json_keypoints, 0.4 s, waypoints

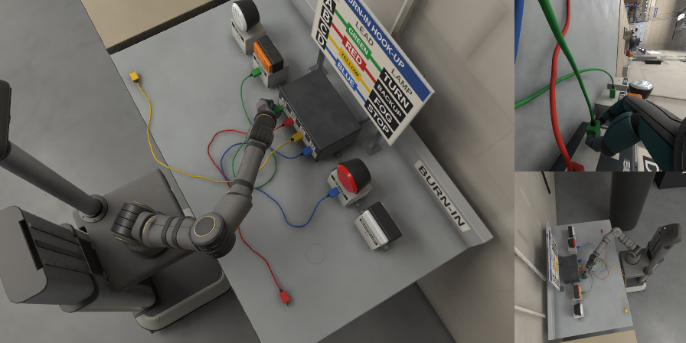R 587 148 49, 70 2 -72, -1 100 2, 8, tips 14 25 104, 14 54 105, 6 38 53. Base. Camera 241 -357 1255, 15 28 -95, 87 -49 0
{"arm": {"points": [503.6, 146.0, 134.8, 587.4, 134.4, 48.6, 587.3, 162.4, 49.2], "thumb": [14.3, 25.0, 103.6], "index": [13.8, 53.6, 105.2], "middle": [5.8, 37.5, 52.8]}, "base": [0.0, 0.0, 0.000]}

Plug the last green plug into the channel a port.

{"arm": {"points": [513.0, 140.3, 134.7, 597.0, 134.2, 48.6, 596.5, 154.2, 49.1], "thumb": [17.2, 55.1, 89.6], "index": [18.8, 23.6, 90.2], "middle": [5.8, 37.5, 52.7]}}
